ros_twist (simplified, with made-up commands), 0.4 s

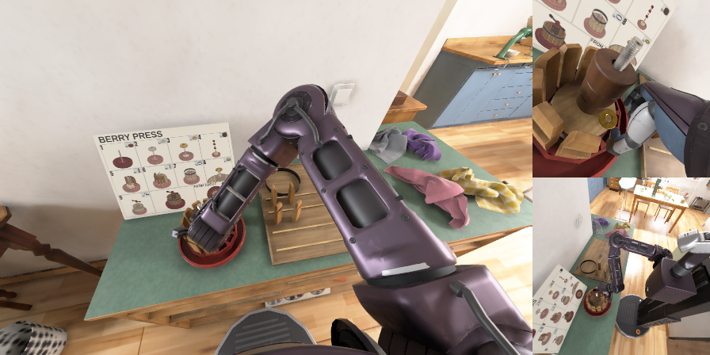R 403 58 889, 3 8 -100, 96 -28 0, 28, tips 13 11 91, 13 68 92, 5 36 62, -8 34 56, -18 32 50. Base. Camera 129 -16 1383, 67 -13 -74, -19 -98 0

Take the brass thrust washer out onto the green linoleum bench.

twist: {linear: {x: 0.006, y: 0.016, z: -0.044}, angular: {x: -0.02, y: 0.01, z: 0.00}}
gripper: {position: 0.028}
thumb: {thumb_x: 0.000, thumb_y: 0.000, thumb_z: 0.000}
index: {index_x: 0.000, index_y: 0.000, index_z: 0.000}
middle: {middle_x: 0.000, middle_y: 0.000, middle_z: 0.000}
ring: {ring_x: 0.000, ring_y: 0.000, ring_z: 0.000}
little: {little_x: 0.000, little_y: 0.000, little_z: 0.000}
cmd_vel: {linear: {x: 0.000, y: 0.000}, angular: {z: 0.000}}
